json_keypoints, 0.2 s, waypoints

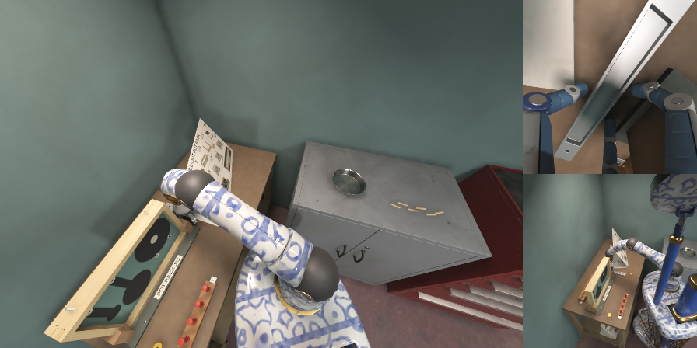R 473 396 19, 0 0 -100, -87 50 0, 63, tips 0 -40 146, 33 20 147, -34 20 146. Base. Camera 14 134 835, 61 -14 -78, -22 -97 0
{"arm": {"points": [473.1, 396.0, 139.2, 508.8, 374.9, 19.2, 437.0, 416.4, 19.2], "thumb": [0.0, -40.4, 146.4], "index": [33.4, 20.0, 146.7], "middle": [-33.6, 19.8, 146.1]}, "base": [0.0, 0.0, 0.000]}

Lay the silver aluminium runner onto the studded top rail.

{"arm": {"points": [475.0, 395.5, 133.8, 509.1, 375.5, 13.9, 441.5, 415.5, 13.7], "thumb": [0.0, -37.7, 146.4], "index": [31.7, 18.1, 146.2], "middle": [-31.8, 19.0, 146.1]}, "base": [-0.2, 0.4, 0.000]}
